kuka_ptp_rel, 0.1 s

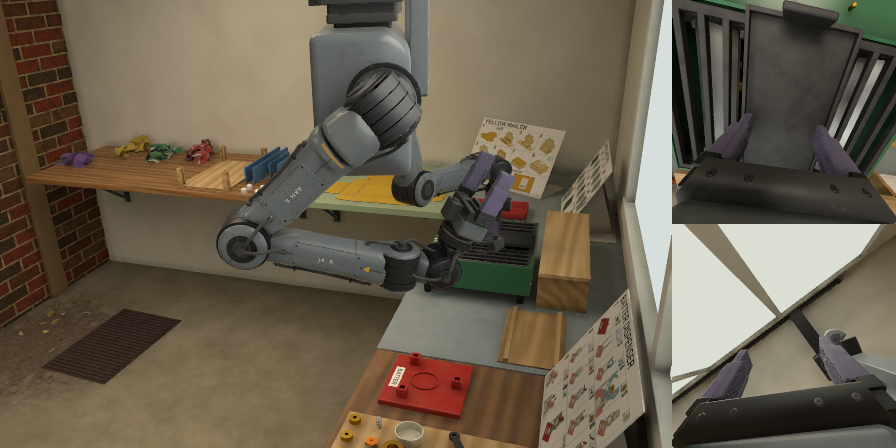R joints -53 -1 -4 136 -12 70 -3, 233 -201 598, 45 2 89, -19 98 7, 94. L joints 7 9 50 79 -36 -91 -29, 356 560 152, 0 0 -100, 25 97 0, 83. Torso joints 753. Base. Camera 70 -1261 932, -10 92 -38, 99 9 -5

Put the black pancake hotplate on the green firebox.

L: GRIP(93.8)
